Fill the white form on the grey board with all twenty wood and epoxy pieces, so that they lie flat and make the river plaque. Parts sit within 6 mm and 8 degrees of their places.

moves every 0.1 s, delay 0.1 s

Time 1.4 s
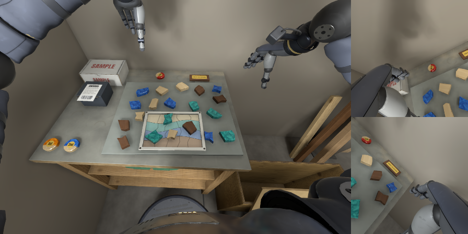C552 R571575356500600500484500599096t515488623i521606624m504606625r487607622l472604602e627565283 L472550371500600500515500401096t515512623i521394624m504394625r487393622l472396602e413533305 E491553

hold
R500498500 L500498500
R500495500e500495500 L500494500e500495500
R500490500e500488499 L500489500e500489500
R500484499e501483499 L500484499e499484500
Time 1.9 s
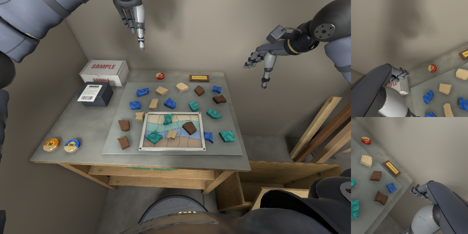C552 R571575356500600500484500599096t515488623i521606624m504606625r487607622l472604602e627565283 L472550372500600500515500401096t515512623i521394624m504394625r487393622l472396602e413533305 E491553

R500479499e500481500 L500480499e500480500
R500475500e499478502 L500476499e500477500
R500472500e499477503 L500472500e501475500
R499475500e499477501 L500475500e501476500
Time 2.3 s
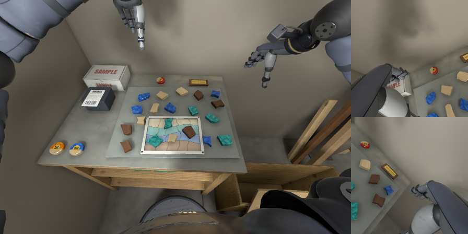C552 R571574356500600500484500599096t515488623i521606624m504606625r487607622l472604602e626565284 L472549371500600500516500401096t515512623i521394624m504394625r487393622l472396602e414532305 E491553

R499477500e500478500 L500477500e500477500
R500478500e500478500 L500478500e500478500
R500478500e500478500 L499478500e500478500
R500479500e500478500 L500479500e500479500
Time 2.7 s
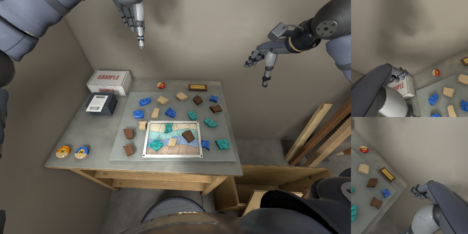C552 R571573356500600500484500599096t515488623i521606624m504606625r487607622l472604602e626565284 L472549372500600500515500401096t515512623i521394624m504394625r487393622l472396602e414532305 E491553

R500478500e500479500 L500479500e500479500
R500478499e500479500 L500478500e500479500
R500480499e501479499 L500480499e499479500
R500481500e501479499 L500480499e499480500
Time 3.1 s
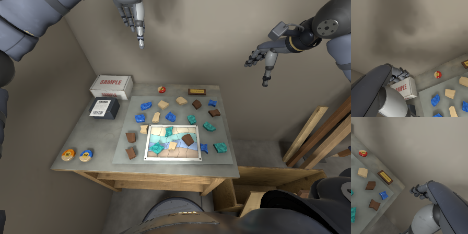C552 R571573356500600500484500599096t515488623i521606624m504606625r487607622l472604602e626565284 L472549371500600500515500401096t515512623i521394624m504394625r487393622l472396602e414532305 E491553

R500478500e500479501 L500478500e500479500
R500478500e500479501 L500478500e500479500
R499480500e500479500 L500480500e500480500
R500481500e500480499 L500481500e499480500
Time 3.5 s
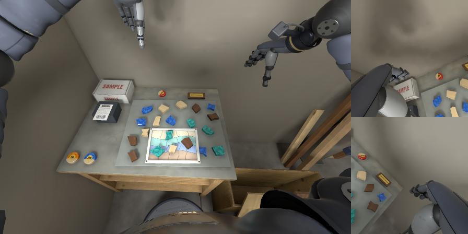C552 R571573356500600500484500599096t515488623i521606624m504606625r487607622l472604602e626566284 L472549371500600500515500401096t515512623i521394624m504394625r487393622l472396602e414533305 E491553

R500479500e500479500 L499479500e499479500
R500478500e500478500 L499478500e500478500
R500479499e501478499 L500480499e500480500
R500484499e501480498 L500484499e499483500
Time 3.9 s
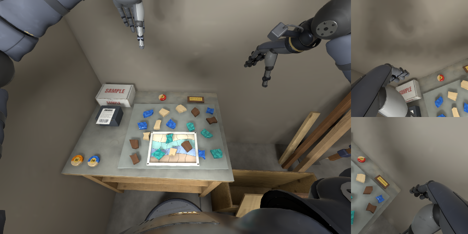C552 R571573356500600500484500599096t515488623i521606624m504606625r487607622l472604602e626564284 L472549371500600500516500401096t515512623i521394624m504394625r487393622l472396602e414532305 E491553

R499490500e501485497 L500490500e498487500
R500495500
L500499500
R500500500
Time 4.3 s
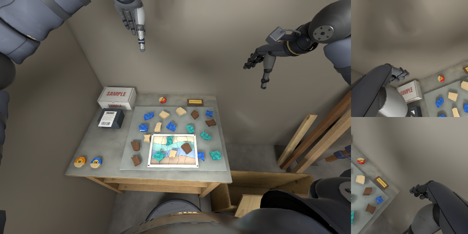C552 R571575356500600500484500599096t515488623i521606624m504606625r487607622l472604602e627565283 L472551371500600500515500401096t515512623i521394624m504394625r487393622l472396602e413533305 E491553

hold
hold
hold
B500500496
B500500487
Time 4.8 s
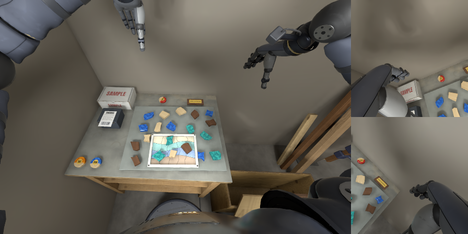C552 R571575356500600500484500599096t515488623i521606624m504606625r487607622l472604602e627565283 L472551371500600500516500401096t515512623i521394624m504394625r487393622l472396602e413533305 E491553

B500500474
R502500500 B500500462
R503500499 L503499500 B500500453
R503500499 B500500444
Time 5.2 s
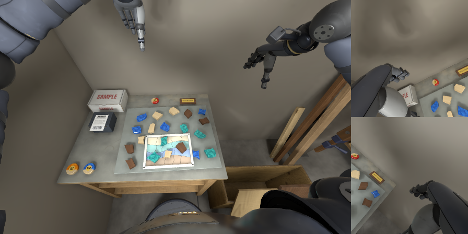C552 R571575356500600500484500599096t515488623i521606624m504606625r487607622l472604602e627565283 L472551372500600500515500401096t515512623i521394624m504394625r487393622l472396602e414533305 E491553

B500500437
R501499499 L501500499 B500500431
B500500426
B500500422
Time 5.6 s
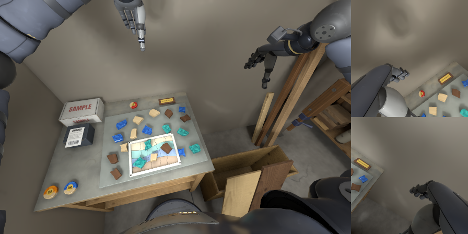C552 R572575356500600500484500599096t515488623i521606624m504606625r487607622l472604602e627564283 L472551372500600500516500401096t515512623i521394624m504394625r487393622l472396602e414533305 E491553

B500500421
B500500422
B500500424
B500500428
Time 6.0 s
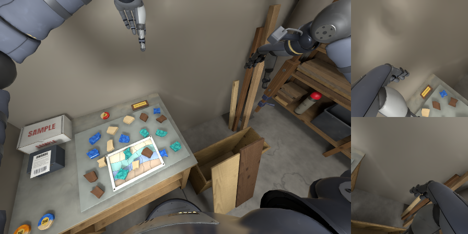C552 R572575356500600500484500599096t515488623i521606624m504606625r487607622l472604602e627564282 L472551371500600500515500401096t515512623i521394624m504394625r487393622l472396602e413533305 E491553

B500500433
B500500440
B500500448
B500500458
